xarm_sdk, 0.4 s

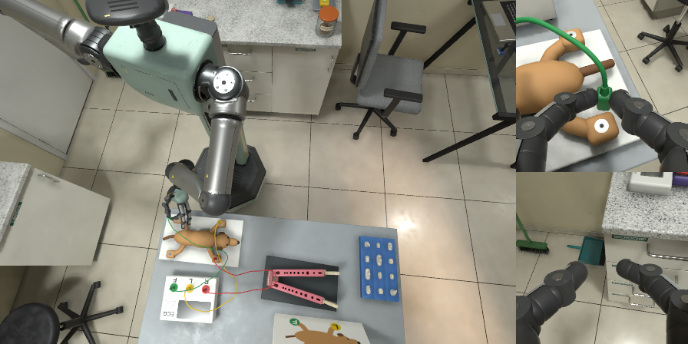R -227 -554 254, -75 -39 -53, -47 88 1, 23, tips 0 -21 145, 23 103 129, 0 19 147, -23 102 129. L 477 62 118, 83 -6 -55, -9 -100 -3, 7, tips 0 15 144, 23 -77 145, 0 -10 146, -23 -77 145. Base. Camera 504 536 1263, -29 -16 -94, -37 93 -4
right.set_servo_cartesian([-226.8, -553.9, 254.1, 178.8, -58.2, -151.1])
right.set_gripper_position(153)
right.move_thumb(0.0, -21.0, 145.0)
right.move_index(23.0, 102.5, 129.1)
right.move_middle(0.0, 19.4, 146.8)
right.move_ring(-23.0, 102.5, 129.4)
left.set_servo_cartesian([477.3, 61.9, 118.2, -176.8, -56.7, -7.6])
left.set_gripper_position(47)
left.move_thumb(0.0, 14.7, 143.9)
left.move_index(23.0, -77.2, 145.3)
left.move_middle(0.0, -10.0, 146.0)
left.move_ring(-23.0, -77.4, 145.2)
base.move(0.0, 0.0, 0.0)

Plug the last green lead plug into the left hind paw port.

right.set_servo_cartesian([-226.6, -554.6, 253.7, 178.9, -58.2, -151.2])
right.set_gripper_position(154)
right.move_thumb(0.0, -20.8, 145.0)
right.move_index(23.0, 103.1, 128.9)
right.move_middle(0.0, 19.3, 146.8)
right.move_ring(-23.0, 102.2, 129.0)
left.set_servo_cartesian([468.2, 62.4, 95.9, -173.5, -57.4, -10.3])
left.set_gripper_position(1)
left.move_thumb(0.0, 6.3, 140.7)
left.move_index(23.0, -76.8, 145.4)
left.move_middle(0.0, 4.1, 139.9)
left.move_ring(-23.0, -77.0, 145.9)
base.move(-0.1, 0.0, 0.0)
